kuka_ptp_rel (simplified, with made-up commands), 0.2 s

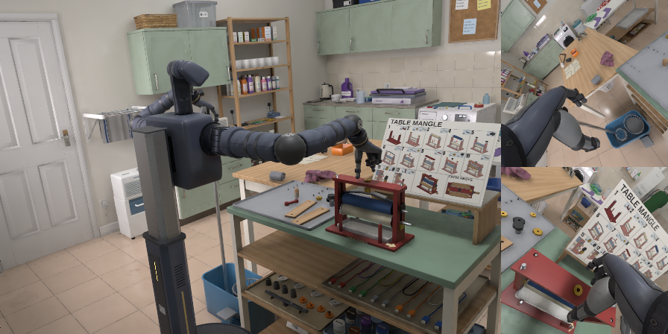R joints 78 98 -75 101 89 -57 3, 457 -548 253, -1 -3 -100, 100 0 -1, 64, tips 15 -8 124, 15 98 125, 6 44 74, -10 41 66, -22 39 60. L joints 75 83 -38 128 86 -94 42, 410 345 389, 0 1 -100, -100 0 0, 75, tips 15 -2 125, 24 -92 125, 6 -92 126, -10 -40 66, -21 -40 59. Torso joints 778. Base. Camera -815 -1355 701, 63 73 -26, 74 -67 -8

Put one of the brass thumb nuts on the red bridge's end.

R: PTP_REL {A1 -0.02, A2 -5.55, A3 1.84, A4 -0.39, A5 -4.71, A6 -2.74, A7 6.92}
R: GRIP(47.6)
R: SET_thumb({thumb_x 0.1, thumb_y 8.0, thumb_z 0.3})
R: SET_index({index_x 0.1, index_y -6.0, index_z 0.3})
L: GRIP(75.4)
